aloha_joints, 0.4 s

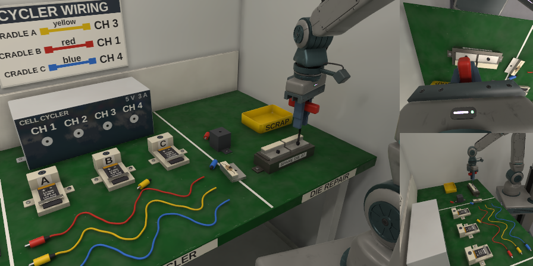R joints -9 2 -9 122 0 56 150, 420 -1 107, 0 0 -100, -49 87 0, 17. Torso joints 366. Camera -254 433 489, 85 -21 -47, -25 -97 -2
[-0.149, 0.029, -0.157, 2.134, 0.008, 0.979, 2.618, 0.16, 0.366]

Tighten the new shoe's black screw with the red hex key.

[-0.143, 0.017, -0.150, 2.131, 0.007, 0.985, 2.235, 0.00, 0.366]
